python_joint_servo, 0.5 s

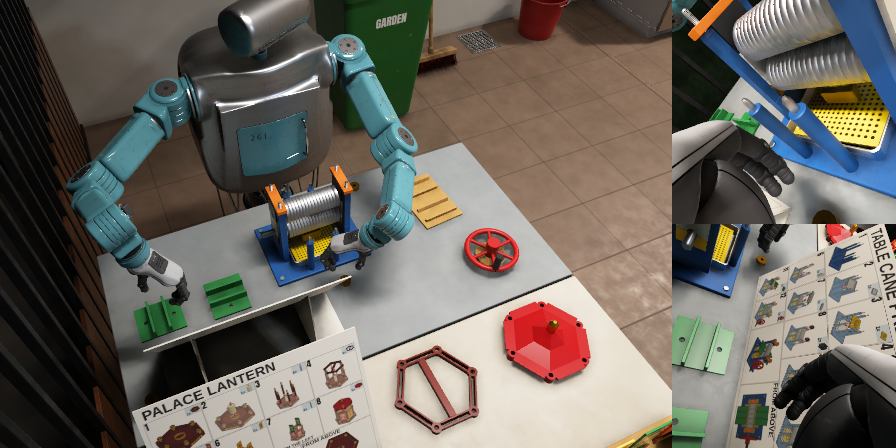R joints 93 50 -51 69 84 -105 -42, 561 -395 208, -16 -29 -95, 49 81 -33, 47, tips 15 16 124, 21 78 125, 4 78 125. L joints 83 5 -51 48 88 -98 -81, 566 32 77, 0 0 -100, 50 87 0, 46, tips 15 -16 124, 22 -78 125, 4 -77 125. Torso joints 220. Base. Camera 1345 -328 1246, -59 25 -76, 40 92 0
right.servo_j([1.626, 0.880, -0.882, 1.212, 1.474, -1.827, -0.737])
right.gripper.move(0.047)
right.move_thumb(0.015, 0.016, 0.124)
right.move_index(0.021, 0.078, 0.125)
right.move_middle(0.004, 0.078, 0.125)
left.servo_j([1.441, 0.084, -0.897, 0.837, 1.533, -1.708, -1.420])
left.gripper.move(0.046)
left.move_thumb(0.015, -0.016, 0.124)
left.move_index(0.022, -0.078, 0.125)
left.move_middle(0.004, -0.077, 0.125)
torso.move(0.220)
base.move(0.000, 0.000, 0.000)

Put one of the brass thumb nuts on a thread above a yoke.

right.servo_j([1.670, 0.889, -0.929, 1.053, 1.133, -1.612, -0.475])
right.move_thumb(0.015, 0.015, 0.124)
right.move_index(0.021, 0.077, 0.125)
left.servo_j([1.432, 0.082, -0.898, 0.828, 1.527, -1.701, -1.430])
left.move_thumb(0.015, -0.017, 0.124)
left.move_index(0.022, -0.077, 0.125)
